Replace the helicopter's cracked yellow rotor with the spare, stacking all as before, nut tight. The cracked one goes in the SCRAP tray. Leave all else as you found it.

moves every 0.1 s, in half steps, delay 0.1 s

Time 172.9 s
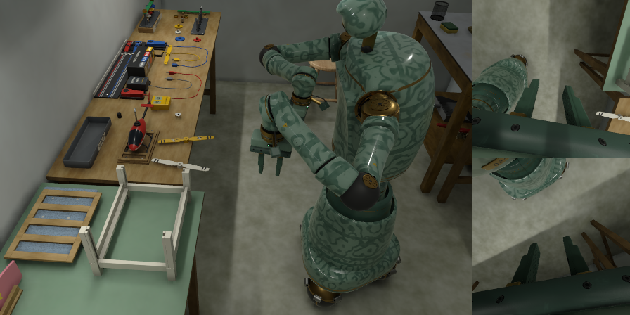C540 R563722556500600500470500405038e541681623 L529695471500600500403500524038e578666424

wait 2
B501499501
B504497503
B506495505
R498500501 B507494506
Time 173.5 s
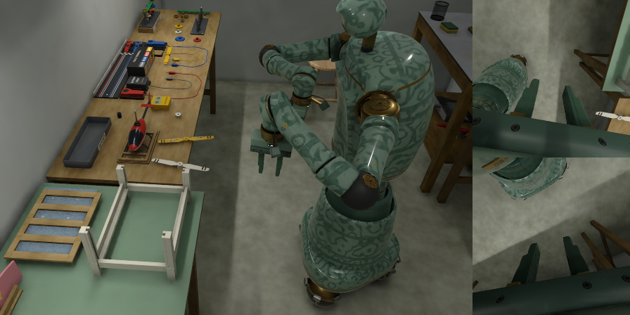C540 R562722556500600500470500405038e539681624 L529694472500600500403500524038e578666425

B509492508
B511491510
B513490511
B515488512
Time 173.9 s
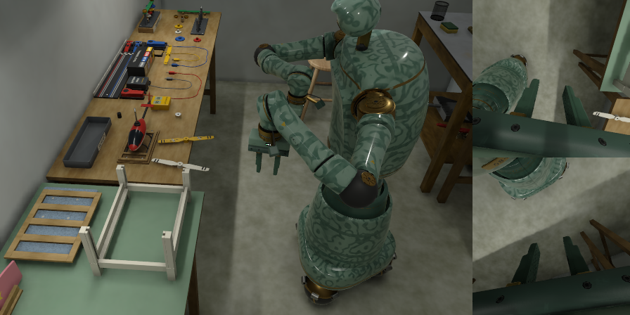C540 R558722558500600500473500404038e532681625 L527694473500600500402500521038e577666427

B517486514
B518485515
B519484517
B521483518
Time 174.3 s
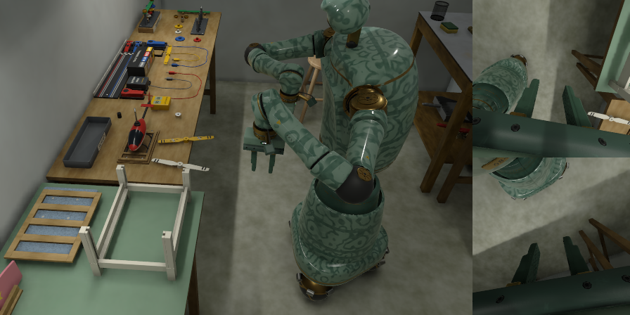C540 R551722561500600500477500403038e522681627 L523695475500600500401500517038e575666432

B522482519
B523482519
B524481520
B525480521
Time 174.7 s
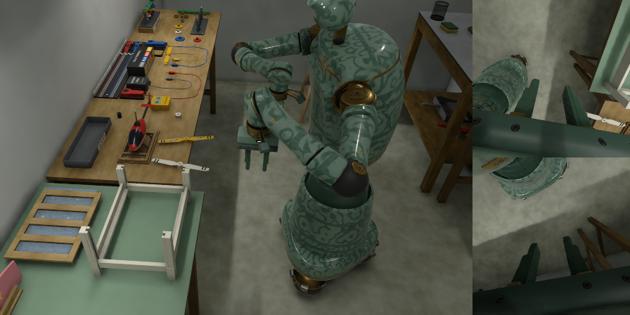C540 R541722565500600500483500402038e508681628 L519695476500600500401500511038e573666437

B526479522
B527479522
B527479522
B527479523
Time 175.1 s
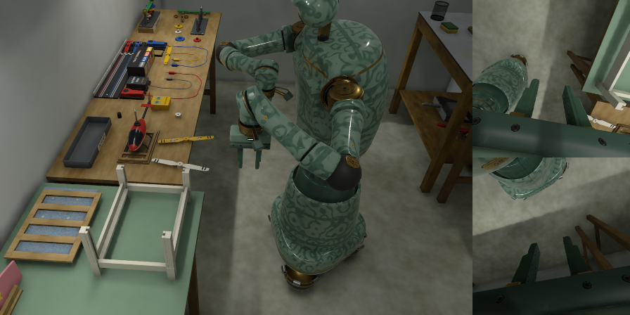C540 R529722568500600500489500401038e491681629 L513695478500600500400500504038e570666442

B527478523
B527478523
B526479523
B526479522
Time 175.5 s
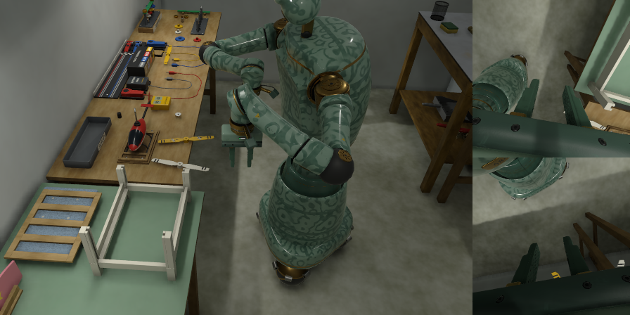C540 R517722570500600500497500400038e475681628 L507694480500600500400500497038e567666448

B526479521
B525480521
B525480521
B524481520
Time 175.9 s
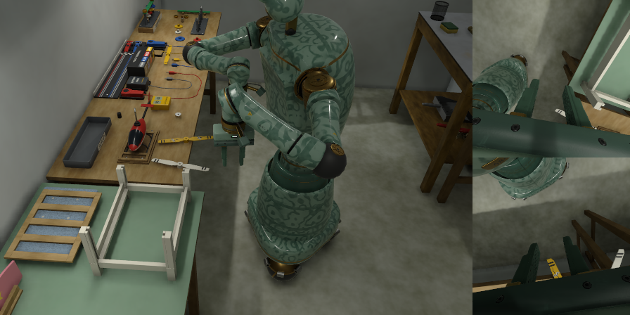C540 R505722572500600500503500400038e459681627 L502695481500600500400500490038e563666453

B522482519
B521483518
B520484517
B519485516
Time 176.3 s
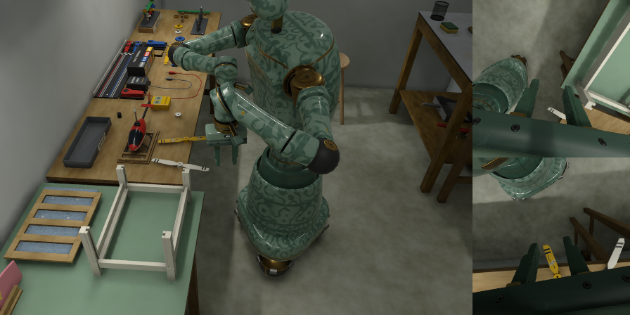C540 R495722572500600500509500400038e446681625 L497694481500600500401500484038e560666457

B517486514
B515487513
B513489512
B512490510
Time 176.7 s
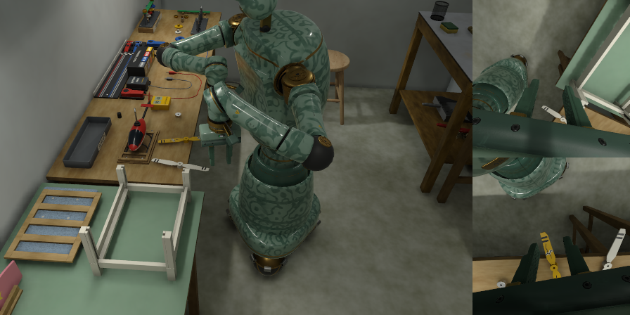C540 R487722572500600500514500401038e437681623 L493695481500600500402500480038e557666460

B510492508
B508494507
B506495505
B504496504
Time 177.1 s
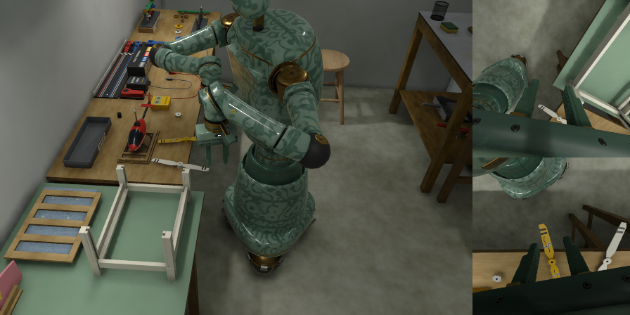C540 R483722572500600500516500401038e432681622 L491695481500600500403500477038e556666461

hold
hold
hold
R482510501
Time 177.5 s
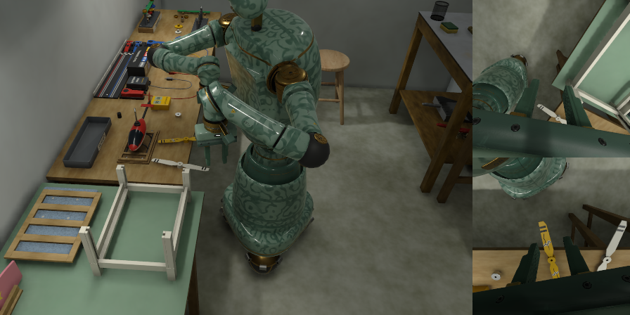C540 R482722572500600500516500401038e431681621 L491695481500600500403500477038e556666462

R462520502
R446528500
R436534500
R432538500500498502500e503548546
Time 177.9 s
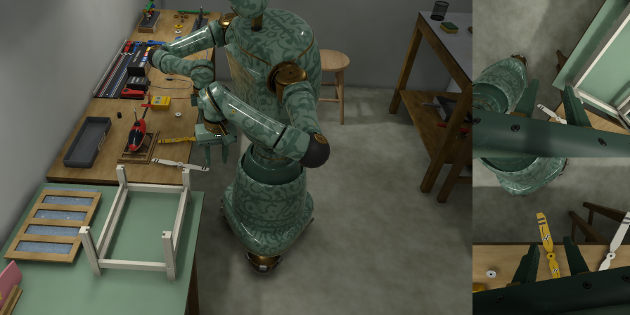C540 R473727572501600500517500401038e430687630 L491695481500600500403500477038e556666462

R434538502
R446530502
R462520502
R480510501
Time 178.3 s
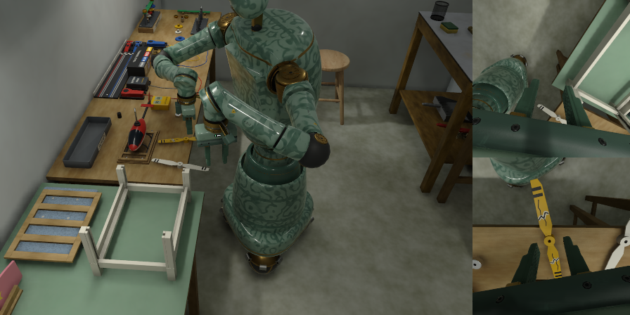C540 R460735572500600501518501402038e432695637 L491695481500600500403500477038e556666462

hold
hold
hold
R502518504
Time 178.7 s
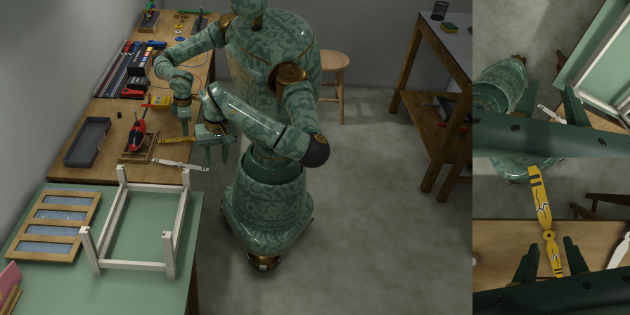C540 R458736572500600500518500402038e432695638 L491695481500600500403500477038e556666462

R504536506500502500500
R502540506
R500538502498502500500
R502530500
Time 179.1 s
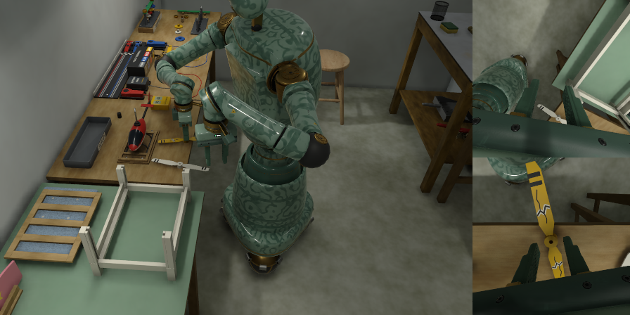C540 R458744573500600500516500401038e435702640 L491695481500600500403500477038e556666462

R502518500e512522503
R500508500
hold
hold
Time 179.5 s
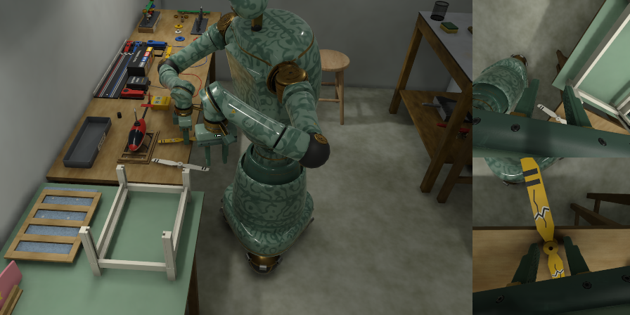C540 R458747573500600500516500401038e436705641 L491695481500600500403500477038e556666462

R502500500500500500479
hold
hold
R500498502
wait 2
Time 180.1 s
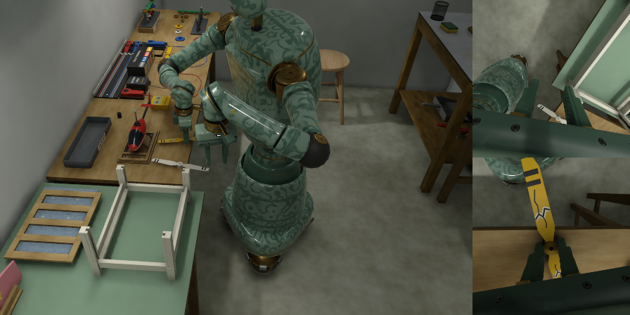C540 R458747573500600500516500401021e436705641 L491695481500600500403500477038e556666462

hold
R500472500
R502442500
R502418500
R502400500e467416482
